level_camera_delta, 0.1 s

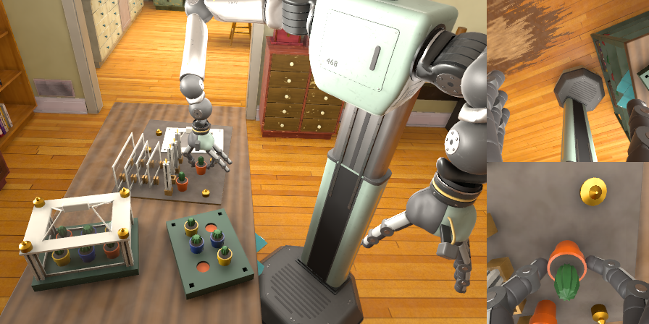R -104 800 1001, 0 100 0, 99 0 -14, 39, tips 0 -30 145, 23 103 129, 0 26 146, -23 102 130. L 321 469 365, 1 100 0, -91 0 41, 126, tips 0 76 145, 23 -74 147, 0 -74 147, -23 -74 147. Base. Camera 847, 4 61 79, 100 -6 0

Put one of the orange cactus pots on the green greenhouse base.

R500500500500500500484t500502499i500500500m500496500r500501500 L500500500 B500500500
